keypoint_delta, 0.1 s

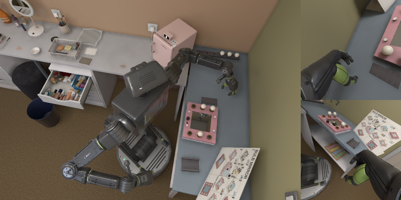R -27 1321 240, -2 96 27, 98 -3 18, 26, tips 15 18 124, 15 75 126, 6 43 74, -10 40 66, -21 39 59. L 544 1290 804, -6 98 19, -72 -17 67, 49, tips 15 -15 124, 24 -79 125, 6 -79 125, -10 -40 66, -21 -39 59. Base. Camera 1441, 0 87 49, 100 0 0

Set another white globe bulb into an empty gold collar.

R500500500505500501496500499t500500500i500500500m500500500r500500500l499500500 L524495543502505491526497507t500501500i500500500m500499500r500500500l500500500 B500500500
